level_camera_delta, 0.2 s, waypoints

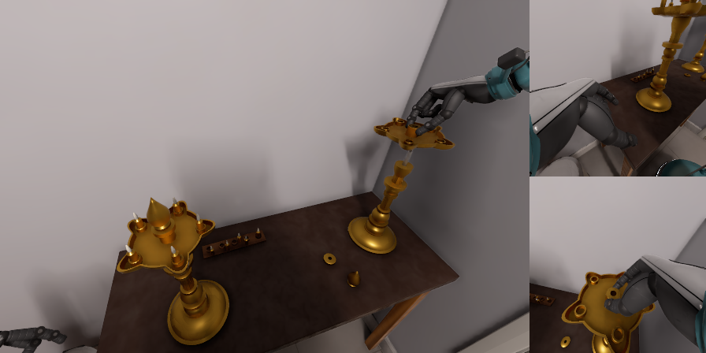R 352 227 483, -50 86 -6, -12 0 99, 12, tips 15 26 124, 15 62 126, 7 45 63. L -392 502 101, 67 74 3, 5 0 -100, 48, tips 15 -4 125, 15 -90 126, 6 -44 74. Base. Head -18 38. Camera 652, 0 62 79, 100 0 0

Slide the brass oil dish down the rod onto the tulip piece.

R523512513501506499488t502520494i503480493m500500500 L500500500500500500501t500500500i500500500m500500500 B500500500
